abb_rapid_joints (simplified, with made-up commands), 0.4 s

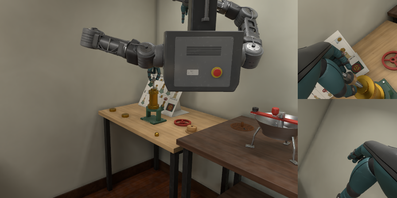R joints 125 16 -75 94 57 -102 80, 517 14 694, 52 1 -85, 84 -19 51, 96, tips 15 -12 123, 21 106 124, 4 106 125, -13 107 122. L joints 133 69 -136 124 -74 41 169, 455 209 298, 0 -1 -100, -57 82 -1, 37, tips 15 -21 125, 24 -73 126, 6 -73 125, -10 -40 66. Torso joints 407. Base. Camera -1128 220 564, 97 1 -25, 1 -100 0
T_ROB_R: MoveAbsJ [125.1,15.7,-74.6,93.6,56.8,-102.4,80.5], v10, fine, tool0;
T_ROB_R: g_MoveTo 96.0;
T_ROB_R: Set_thumb [15.0,-12.1,123.1];
T_ROB_R: Set_index [21.1,105.7,124.2];
T_ROB_R: Set_middle [4.0,106.3,125.3];
T_ROB_R: Set_ring [-12.5,106.7,121.6];
T_ROB_L: MoveAbsJ [133.2,68.7,-135.8,124.0,-73.6,41.3,169.2], v10, fine, tool0;
T_ROB_L: g_MoveTo 37.3;
T_ROB_L: Set_thumb [15.1,-20.6,124.6];
T_ROB_L: Set_index [24.0,-72.9,125.5];
T_ROB_L: Set_middle [6.1,-72.7,125.2];
T_ROB_L: Set_ring [-9.8,-40.0,65.7];
Set_torso [407.3];
Set_base [0.0,0.0,0.0];

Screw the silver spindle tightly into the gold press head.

T_ROB_R: Set_thumb [14.9,-12.0,123.1];
T_ROB_R: Set_index [21.1,105.6,124.3];
T_ROB_R: Set_ring [-12.6,106.7,121.6];
T_ROB_L: MoveAbsJ [133.2,68.6,-135.8,124.0,-74.0,41.3,169.6], v10, fine, tool0;
T_ROB_L: g_MoveTo 21.0;
T_ROB_L: Set_thumb [15.2,-28.6,122.6];
T_ROB_L: Set_index [23.0,-68.9,124.5];
T_ROB_L: Set_middle [6.1,-69.8,124.2];
T_ROB_L: Set_ring [-9.8,-40.2,65.3];
Set_base [0.1,0.0,0.0];
